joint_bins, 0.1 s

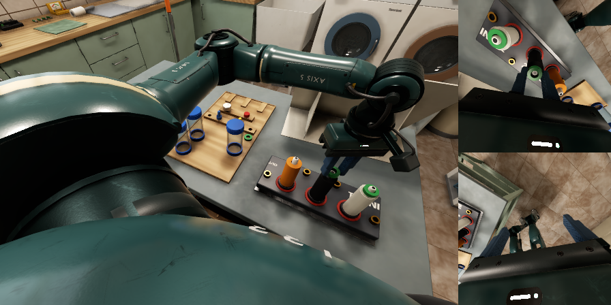R joints 0 122 12 123 -57 82 -123, 327 -336 294, 1 -1 -100, -38 -92 1, 110. L joints 84 32 -83 106 -94 95 123, 428 100 157, 0 1 -100, -77 63 0, 29. Torso joints 430. Base. Head 50 49. Camera 80 59 514, 42 50 -76, 76 -65 0

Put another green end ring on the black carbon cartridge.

128 128 128 128 128 128 128 255 127 128 127 128 127 127 128 60 128 128 128 128 128 128
